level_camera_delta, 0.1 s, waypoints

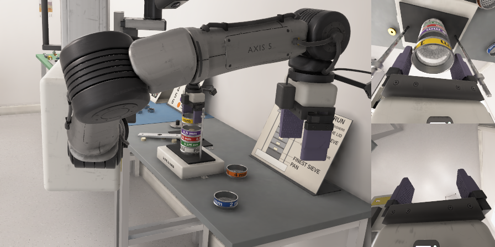R 202 238 696, 0 100 0, 11 0 -99, 94. L 55 512 1729, 0 100 0, 45 0 -89, 82. Base. Camera 721, 2 30 95, 100 -5 0

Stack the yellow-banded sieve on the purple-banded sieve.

R500500500 L500521500500501501490 B500500500
